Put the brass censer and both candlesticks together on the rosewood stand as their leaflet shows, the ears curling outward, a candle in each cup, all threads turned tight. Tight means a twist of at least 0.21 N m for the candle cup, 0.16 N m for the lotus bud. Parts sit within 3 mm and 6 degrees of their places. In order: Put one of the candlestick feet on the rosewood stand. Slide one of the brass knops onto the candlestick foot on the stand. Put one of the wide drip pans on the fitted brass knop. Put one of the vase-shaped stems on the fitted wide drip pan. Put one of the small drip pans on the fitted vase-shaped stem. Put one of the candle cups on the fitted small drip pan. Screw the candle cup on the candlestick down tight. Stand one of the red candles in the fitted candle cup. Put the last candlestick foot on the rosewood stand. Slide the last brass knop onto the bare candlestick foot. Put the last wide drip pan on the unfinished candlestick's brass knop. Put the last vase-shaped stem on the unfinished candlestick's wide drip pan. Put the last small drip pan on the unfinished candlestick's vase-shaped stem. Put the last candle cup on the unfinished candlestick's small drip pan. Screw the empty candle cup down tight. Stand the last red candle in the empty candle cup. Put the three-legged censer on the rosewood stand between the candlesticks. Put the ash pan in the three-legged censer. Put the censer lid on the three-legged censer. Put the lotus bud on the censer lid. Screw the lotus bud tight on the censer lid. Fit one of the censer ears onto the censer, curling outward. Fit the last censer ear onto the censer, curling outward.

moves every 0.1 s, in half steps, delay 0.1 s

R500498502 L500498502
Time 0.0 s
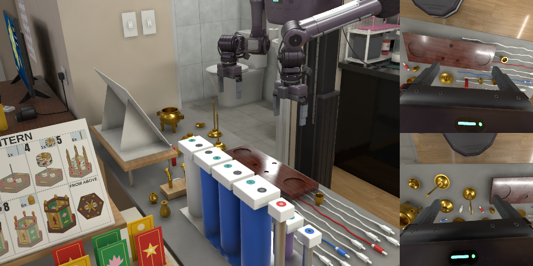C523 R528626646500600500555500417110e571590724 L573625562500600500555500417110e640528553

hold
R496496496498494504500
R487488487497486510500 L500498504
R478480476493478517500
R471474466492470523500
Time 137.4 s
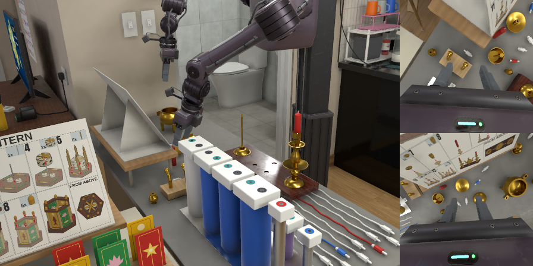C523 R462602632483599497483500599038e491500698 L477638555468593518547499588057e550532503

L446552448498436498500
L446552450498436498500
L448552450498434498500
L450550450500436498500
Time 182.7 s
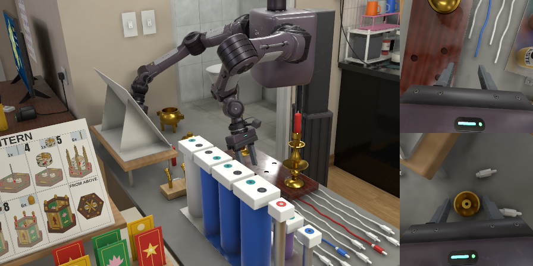C523 R410680690479586455409500543059e494582716 L538667558522594474423500436050e526556519

R504498500500500500460
R504498500500500500490
R504498500500500500490
R504498500500500500490
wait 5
R504478500 L487486511
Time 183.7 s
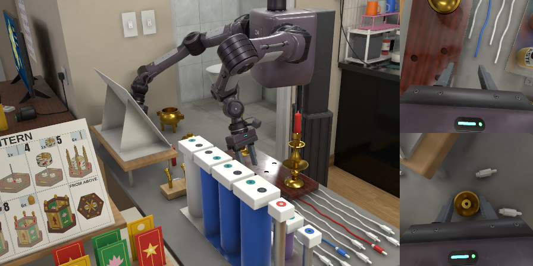C523 R410680691479586454409500542052e494582716 L538667558522594474423500436050e526556519

R504454500 L468470525
R502426500500502502500 L449454538
R504408498500504500500 L440444547e471460540
R504400500500508500500 L434440551e468440555
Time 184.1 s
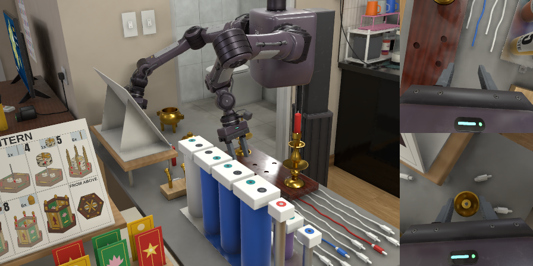C523 R410669691478586455410499544052e496576722 L529659564522594474423500436050e523552522

R504406500500510500500 L436442549e471432567
R510422497500508500500 L449452538e482440556
R519438492500508500500 L466468525e491464535
R537458489500508500500 L483484509
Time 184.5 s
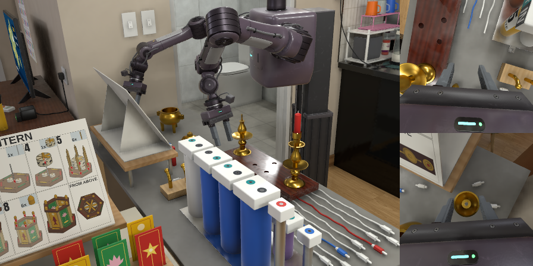C523 R411651691475587457413499549052e500566730 L516648574522594474423500436050e518539535

R553476486500508500500
R569488484500508500500
R575494482498508500500
R565498485498506498500
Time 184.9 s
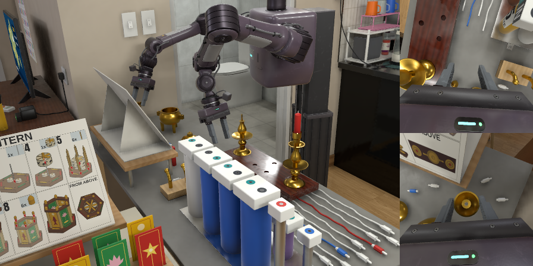C523 R423646688471587459417499555052e510564740 L515647574522594474423500436050e518537536

R547500488500504498500 L502500500
R525498492
hold
hold
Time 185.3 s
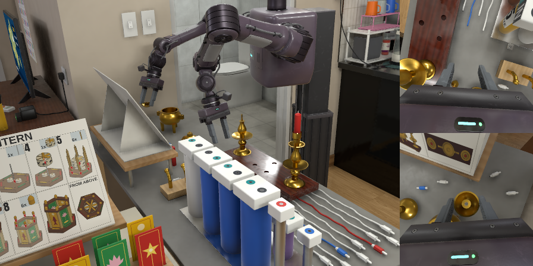C523 R431646686471587459418500558052e517564746 L515647575522594474423500436050e518537536

hold
B500501500
B497507500
B493518500
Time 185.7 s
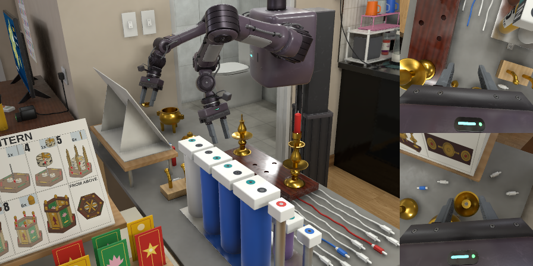C523 R431646686471587459418500557052e517564746 L515647574522594474423500436050e518537536

B488531500
B484542500
B480550499
B478555499
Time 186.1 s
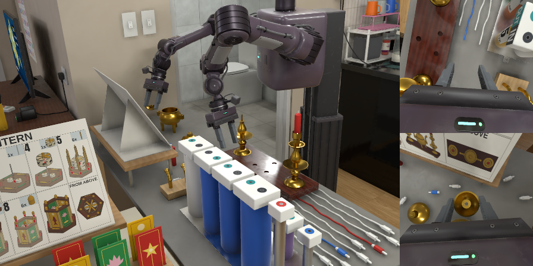C523 R439646672471587459418500557052e524564734 L523647560522594474423500436050e525537524

B478557500
B479555500
B481550499
B484542499
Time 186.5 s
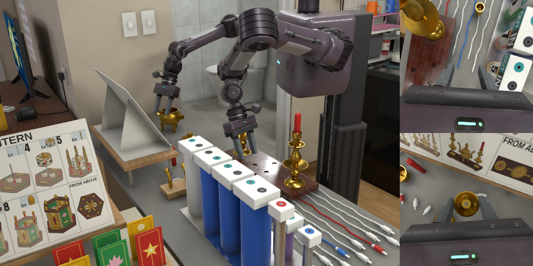C523 R453646650471587459418500558052e537564712 L536647538522594474423500436050e538537502

B487531500
B492519500
hold
R499502508498500500500
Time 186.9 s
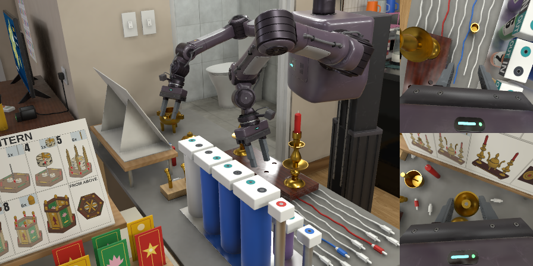C523 R460646638471587460418499558052e545564698 L543647526522594474423500436050e546537489

hold
hold
hold
hold
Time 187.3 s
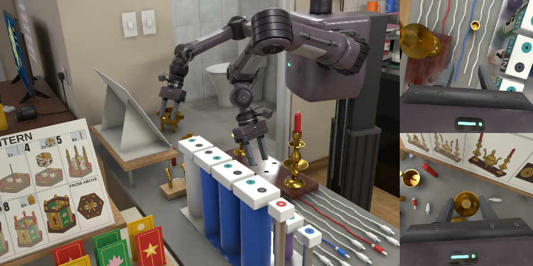C523 R459647640471586459418500558052e546564699 L542647528522594473423500436050e545537489

R504496496
hold
hold
hold
